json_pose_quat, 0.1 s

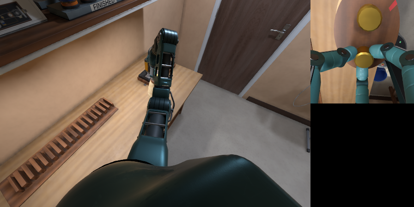R 513 -359 363, 0 0 -100, -100 6 0, 20, tips 0 -17 151, 17 10 152, -16 9 151. Base. Head -36 54. Camera 90 -44 830, 48 -35 -81, -59 -81 0
{"arm": {"position": [0.513, -0.359, 0.363], "rotation": [0.001, 0.687, -0.727, -0.001], "gripper": 0.020, "thumb": [0.000, -0.017, 0.151], "index": [0.017, 0.010, 0.152], "middle": [-0.016, 0.009, 0.151]}, "base": [0.000, 0.000, 0.000], "head": [-0.628, 0.941]}

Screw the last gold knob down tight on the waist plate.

{"arm": {"position": [0.513, -0.358, 0.364], "rotation": [0.000, 0.565, -0.825, -0.001], "gripper": 0.006, "thumb": [0.000, -0.002, 0.143], "index": [-0.004, -0.002, 0.138], "middle": [0.005, -0.002, 0.138]}}
